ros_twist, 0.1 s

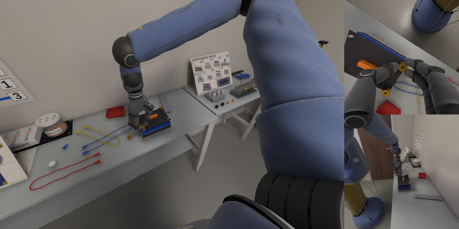R 607 -76 120, 0 0 -100, -55 83 0, 13, tips 0 -18 176, 15 16 177, -15 17 178. Base. Camera 134 -38 591, 69 -29 -66, -39 -92 0

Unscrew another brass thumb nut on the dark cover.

twist: {linear: {x: 0.005, y: 0.002, z: 0.000}, angular: {x: 0.01, y: 0.01, z: 1.77}}
gripper: {position: 0.000}
thumb: {thumb_x: 0.000, thumb_y: 0.000, thumb_z: 0.000}
index: {index_x: 0.000, index_y: 0.000, index_z: 0.000}
middle: {middle_x: 0.000, middle_y: 0.000, middle_z: 0.000}
cmd_vel: {linear: {x: 0.000, y: 0.000}, angular: {z: 0.00}}
